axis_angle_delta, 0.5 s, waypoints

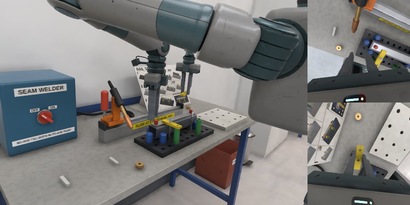R 635 -293 152, 1 0 -100, -96 -27 -1, 23. L 453 154 158, 0 0 -100, 49 -87 0, 38. Base. Camera -98 726 444, 67 -69 -28, -71 -71 6

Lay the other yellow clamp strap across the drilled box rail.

right position: -6.6 5.9 0.9; rotation: 0.00 0.00 -1.00 35.8; gripper: 0.0
base: 0.0 0.0 0.0
